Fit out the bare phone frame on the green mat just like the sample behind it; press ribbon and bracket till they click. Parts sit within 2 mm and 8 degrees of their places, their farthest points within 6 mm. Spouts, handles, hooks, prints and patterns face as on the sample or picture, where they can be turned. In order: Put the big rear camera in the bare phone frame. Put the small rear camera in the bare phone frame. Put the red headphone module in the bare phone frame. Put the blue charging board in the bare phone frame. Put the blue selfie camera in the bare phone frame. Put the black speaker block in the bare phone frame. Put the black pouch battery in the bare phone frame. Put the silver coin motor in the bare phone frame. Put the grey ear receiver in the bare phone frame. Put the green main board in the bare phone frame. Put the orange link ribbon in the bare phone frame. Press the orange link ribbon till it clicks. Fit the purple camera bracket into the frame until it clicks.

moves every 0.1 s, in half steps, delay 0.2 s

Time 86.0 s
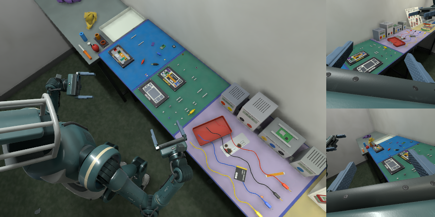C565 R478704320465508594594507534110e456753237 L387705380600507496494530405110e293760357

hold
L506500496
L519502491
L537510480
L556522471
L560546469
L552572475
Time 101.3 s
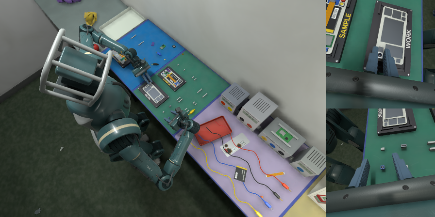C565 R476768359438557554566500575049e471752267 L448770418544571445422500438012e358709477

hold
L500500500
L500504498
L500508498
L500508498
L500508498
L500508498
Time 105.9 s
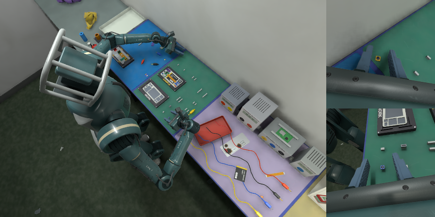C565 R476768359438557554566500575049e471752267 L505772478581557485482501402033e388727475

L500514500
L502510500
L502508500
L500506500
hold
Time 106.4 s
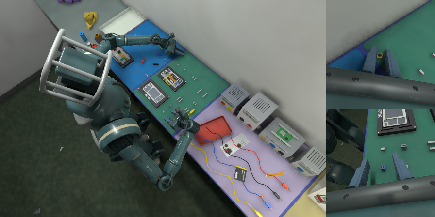C565 R476768359438557554566500575049e471752267 L505776478581557486483501402018e389729474

hold
L500500500
L500496500
hold
hold
hold
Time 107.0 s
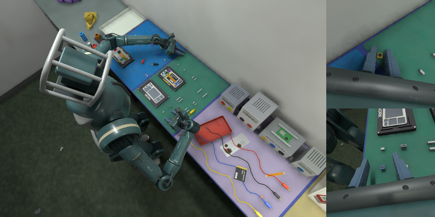C565 R476768359438557554566500575049e471752267 L505776478581557486483501402018e389729474

L500500500500500500490
hold
hold
hold
R502496498500502500500 L498494498
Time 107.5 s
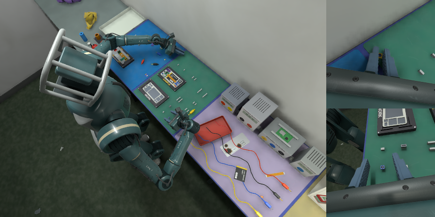C565 R476768359438557554566500575049e471752267 L505776478581557486483501402010e389729474

R506488494498506498500 L494484492500502500497
R515482485496514496500 L481472477500508500500
R527482476494522494500 L462466458500514500500
R536484468490528491500 L445466439500520500500
R540486462488534491500 L436472426500524500500
R544490460488536491500 L430478420500526500500
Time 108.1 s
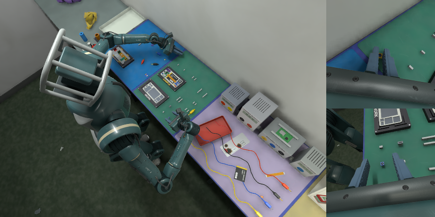C565 R478765357443559557571500570049e470750262 L502772475580557483479501402010e384726476

R544492458488536493500 L427482416500528500500
R544494458488536493500 L427486414500530500500
R546494459488538495500e478474465 L427490414500530500500
R546494459488538495500 L427494414498528500500
R546496459486538497500 L427498414498528500500
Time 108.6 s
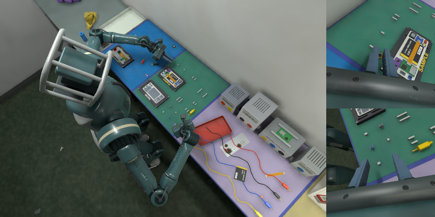C565 R491762345470570565591501542049e466740249 L483765452573558464455501411010e369718477

R546496459486538497500 L425500414500530500500
R548498459488536497500 L427504416500528502500
R549498457490538499500 L430510420500526502500
R549498455490538501500 L436514426500524500500
R549498455490538501500 L447518439500522500500
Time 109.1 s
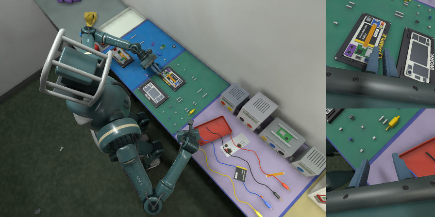C565 R502761336492577563599501511049e461734242 L465764432563558448436501423010e360712477

R549500457490538501500 L460524456500516500500
R549500457490540501500 L476524471498510500500
R549498455492538502500 L487520485
R549500453494538502500 L496512496500502500500
R549500453494540502500
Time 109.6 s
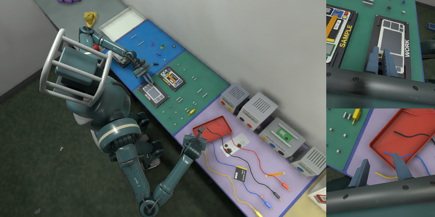C565 R516761323514583554596501472049e459732240 L451769415552558437423501437010e357712476

R549500455496540502500
R551500453498540502500
R551500453498538502500e502508506
R549500453498538500500e504508506
R549500453500540500500
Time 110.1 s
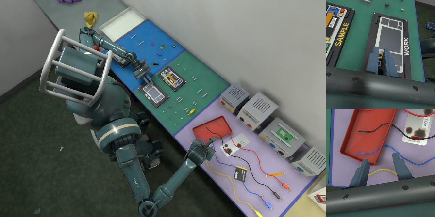C565 R530761310530586542580502440049e459731239 L451771415552558437422501437010e357713476

R549500453500540498500
R549500451500540498500
R547502451500540496500
R547502453502540496500
R547502453502538494500
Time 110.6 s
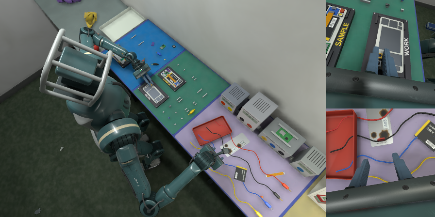C565 R543761298542586528554501416049e460733240 L451771415552558437422501437010e357713476

R549502453500538494500
R547502453500540492500
R547502453501540490500
R545502452501538490500
R545502452501538490500
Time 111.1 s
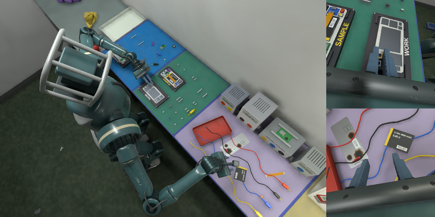C565 R556762285554583512520501402049e463734243 L451771415552558437422501437010e357713476

R545502452501538490500
R543504454499538488500
R543504454497538488500
R543504454497536488500
R543504454495536488500e529502522
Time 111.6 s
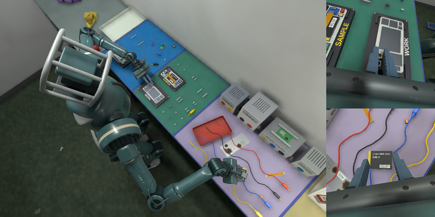C565 R568763273562578491485501401049e467737247 L451771415552558437422501437010e357713476

R543506456495536488500e533486514
R543506456493538486500e537478510
R543508456493538486500e544464506
R540510458493536488500e552448505
R538510458493534490500e556438509
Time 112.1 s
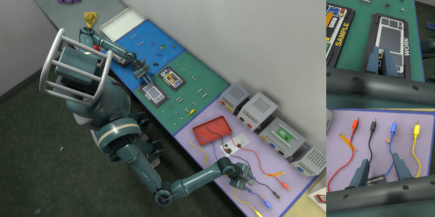C565 R579764261563570466453500412049e475735251 L451771415552558437422501437010e357713476

R534512460493532490500e553448519
R528514464492528492500e547464527
R524516473492522494500e538478530
R517514485494514496500e528488528
R508512492498508498500e517498519
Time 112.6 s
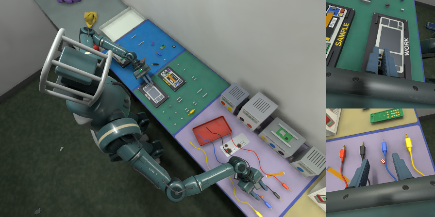C565 R589768250556560443429500430049e489723256 L451771415552558437422501437010e357713476

R502510496e508500508
Re504500502
hold
R500500500500500500500
hold
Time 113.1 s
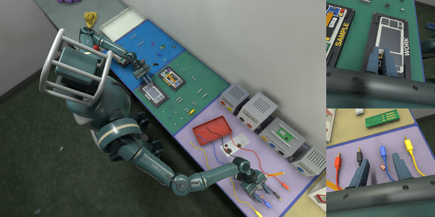C565 R592770248553558438424500436049e493721260 L451771415552558437422501437010e357713476

R502502502500492500460 L500502500
R504504504498476500460e486480469 L500506500
R504506502498466500460 L500508500
R504508500500462500460 L500508500
R504508502500460500500 L500506500
R504506504500460500500
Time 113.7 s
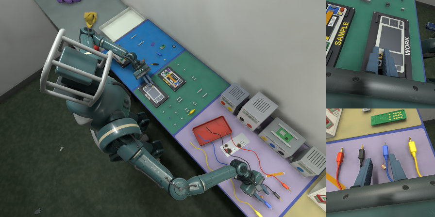C565 R592771248561557445433500425031e490718255 L451772415552558437422501437010e357713476

R504506504500462502500
R504508504500462502500
R504506502500470500500
hold
hold
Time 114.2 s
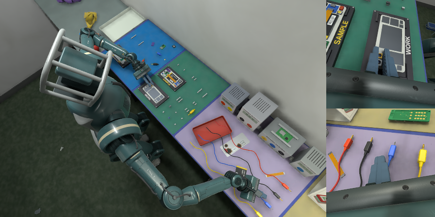C565 R593773249576558470464500407000e484713246 L451773415552558437422501437010e358714476

R500500500500500500500
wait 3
R498502500
R498504500
R498506498
R500508498
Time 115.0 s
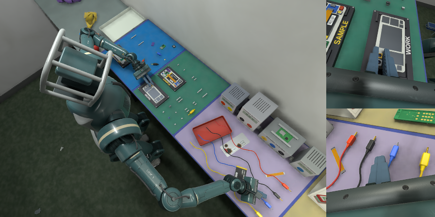C565 R593774249578558475470500405000e483712245 L451773415552558437422501437010e358714476

R500508500
R500506502
R500506502
R500506500
R500506500
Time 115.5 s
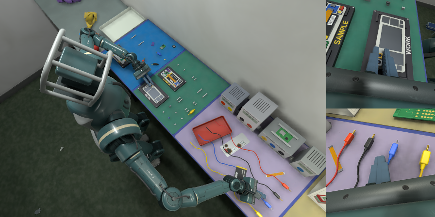C565 R593775249578558475470500405000e483713246 L451773415552558437422501437010e358714476

R500506500
R500500500
hold
hold
hold
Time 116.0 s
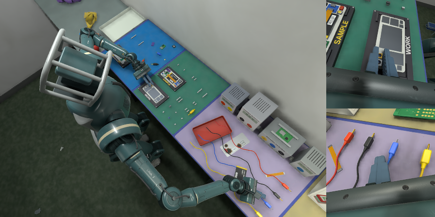C565 R593776249578558475470500405000e484714246 L451773415552558437422501437010e358714476

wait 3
R502502502
R504502506
R507502510
R511502515
R513502515
R513502515
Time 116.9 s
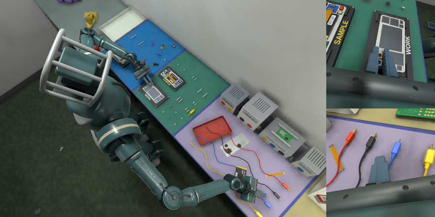C565 R594776250578558475470500405000e484714247 L451773415552558437422501437010e358714476

hold
R504500504
R500496500
R500490500500498500524
R498486496500486500500
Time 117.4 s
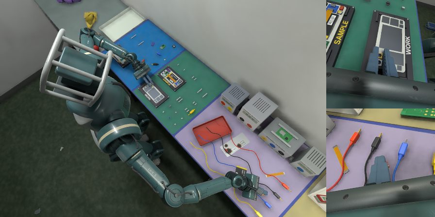C565 R596776253578558475470500405000e486716249 L451773415552558437422501437010e358714476

R496484496500476500500
R496490496500482500500
R498496500
hold
hold
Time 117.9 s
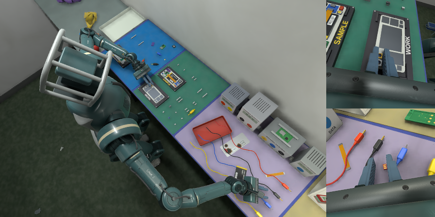C565 R596773252580558485481500402024e484713246 L451772415552558437422501437010e358714476

R496502494500498500489
R494506492
R496508492
R500510498
R500512500
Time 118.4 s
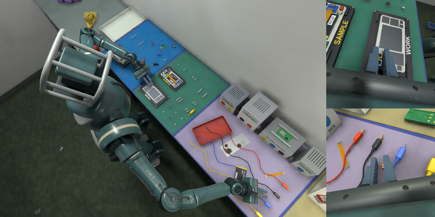C565 R595774251580558485482500402013e483712245 L451773415552558437422501437010e358714476

R500514500
R500512500
R500508500
R500504500
hold
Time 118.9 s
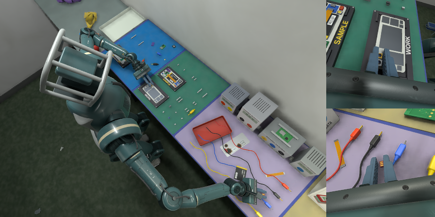C565 R595777251580558485482500402013e484714246 L451773415552558437422501437010e358714476

hold
R500498500
R500496500
hold
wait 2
R500500500500500500494 L500500500500500500504
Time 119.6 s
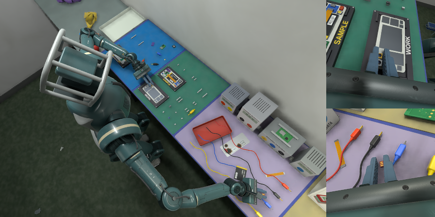C565 R595777251580558485482500402013e483714246 L451773415552558437422501437010e358714476

hold
hold
hold
hold
hold
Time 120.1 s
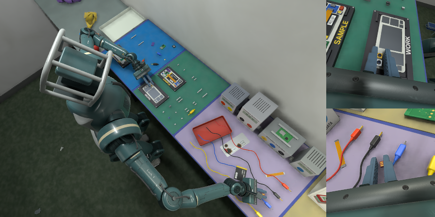C565 R595777251580558485482500402013e483714246 L451773415552558437422501437014e358714476

hold
R500500500500500500497
R504494504500498500500 L500494502
R509486511 L498486504
R508474531500492500500 L493476518502498500540
R499464556500480502500 L484472537502496502540
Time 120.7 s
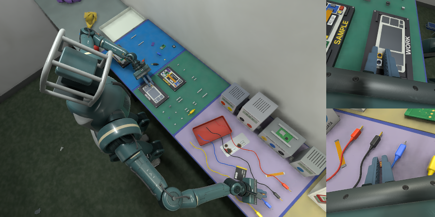C565 R595777251580558485482500402007e484713246 L451772415552558437422501437014e357713476

R482458577500470500500 L475474557504494504540
R463462586500464500500 L468482568506494504536
R451470589500462500500 L468492572506494504500
R445476589500460500500 L468504568504494504500
R439482589500460500500 L475512557504494504500
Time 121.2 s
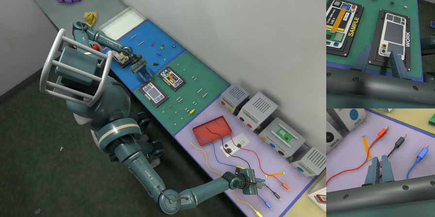C565 R594768264582558499499500400007e481708243 L447766424553560440424501435041e351700476

R435486584500460500500 L482520541
R433488584500460500500 L489522523502498502500
R433488584502460500500 L495518512
R431488584502460502500 L498512504
R429490582500460502500
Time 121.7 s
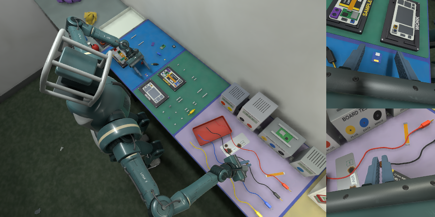C565 R578762287577558527534500406007e475699237 L440769439553564445427501432063e349692475

R427492582500460500500
R425494582500460500500
R425494580500460500500
R423496580500458500500
R421498580500458500500
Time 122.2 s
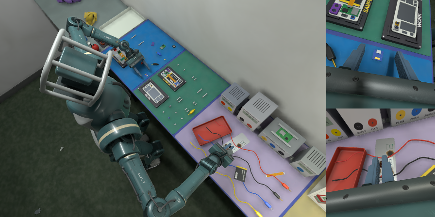C565 R559759309562558553565501424007e473695235 L439771440553565445427501431063e349692475

R421498582500460500500
R421496580500460500500
R419498580500460500500
R419498580500458500500
R419500578500460500500
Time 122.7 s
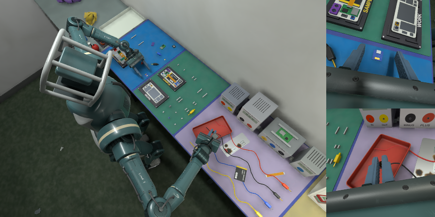C565 R536758331536558573589501455007e474697236 L439771440553565445427501431063e349692475

R418502575500460500500e525532519
R416504573500460500500e531530526
R416502573500460500500e532536530
R414504573500460500500
R412506571500460500500
